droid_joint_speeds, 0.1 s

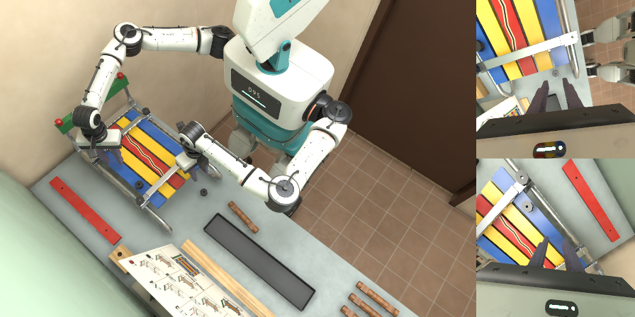R joints 109 35 -113 69 109 -85 -14, 571 -271 176, 0 0 -100, 69 -72 0, 37. L joints 91 11 -84 96 92 -96 -10, 400 -18 162, 0 0 -100, -99 11 0, 37. Torso joints 334. Base. Camera 711 422 1255, -36 -31 -88, -67 74 2

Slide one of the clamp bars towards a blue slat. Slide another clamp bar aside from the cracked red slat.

[0.11, 0.27, -0.24, -0.22, 0.08, 0.00, 1.14, 0.71, 0.04, -0.35, 0.04, -0.19, -0.01, -0.02, -1.58, 0.71, -0.018, 0.000, 0.000, 0.00]
